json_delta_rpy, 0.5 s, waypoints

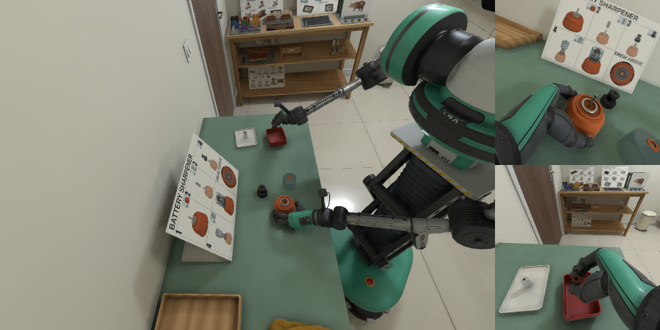R 277 -574 104, 47 -35 -81, -61 -80 -1, 11, tips 15 32 124, 24 56 125, 6 59 125, -10 43 56, -22 41 51. L 428 -174 22, 8 -82 -57, -100 -10 0, 79, tips 16 2 124, 24 -91 126, 6 -93 126, -10 -43 56, -22 -41 51. Base. Camera 666 231 860, -17 -63 -76, -92 37 -10

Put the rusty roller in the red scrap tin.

{"right": {"position": {"x": -3.9, "y": -4.5, "z": -9.9}, "rotation": {"roll": -0.4, "pitch": 0.1, "yaw": -1.2}, "grip": 0.00, "thumb": {"thumb_x": 0.8, "thumb_y": 12.6, "thumb_z": -3.8}, "index": {"index_x": -1.7, "index_y": -3.8, "index_z": -1.4}, "middle": {"middle_x": -0.4, "middle_y": -9.6, "middle_z": -4.6}, "ring": {"ring_x": -0.1, "ring_y": 0.3, "ring_z": -0.2}, "little": {"little_x": 0.5, "little_y": 0.0, "little_z": 0.0}}, "left": {"position": {"x": 0.3, "y": 0.2, "z": -0.2}, "rotation": {"roll": 0.0, "pitch": 0.1, "yaw": 0.0}, "grip": 0.67, "thumb": {"thumb_x": 2.2, "thumb_y": -45.0, "thumb_z": -5.0}, "index": {"index_x": -2.1, "index_y": 23.2, "index_z": -1.2}, "middle": {"middle_x": -0.3, "middle_y": 20.1, "middle_z": -2.9}, "ring": {"ring_x": -0.1, "ring_y": -0.2, "ring_z": -0.1}, "little": {"little_x": 0.7, "little_y": 0.8, "little_z": 0.7}}, "base": {"forward": 0.0, "left": -0.1, "turn_left": 0.0}}
